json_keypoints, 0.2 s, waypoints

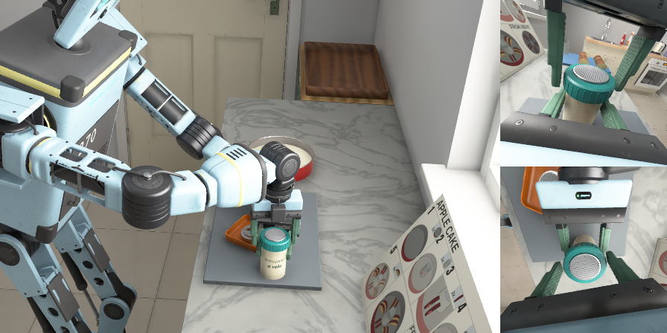R 577 -100 114, 0 -1 -100, 95 32 0, 81. L 579 -101 75, 11 -97 -21, -99 -12 -1, 58. Camera 775 -1301 1045, -18 84 -52, 97 23 3
{"right": {"points": [577.0, -99.3, 234.4, 529.0, -116.5, 114.6, 624.9, -84.0, 114.2]}, "left": {"points": [565.3, 15.5, 99.3, 540.2, -105.7, 74.4, 617.8, -96.6, 74.8]}}

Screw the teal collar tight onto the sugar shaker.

{"right": {"points": [576.9, -99.8, 234.6, 541.7, -137.0, 114.9, 612.1, -64.2, 114.4]}, "left": {"points": [565.1, 15.8, 99.2, 545.1, -104.8, 74.5, 612.5, -97.0, 74.9]}}
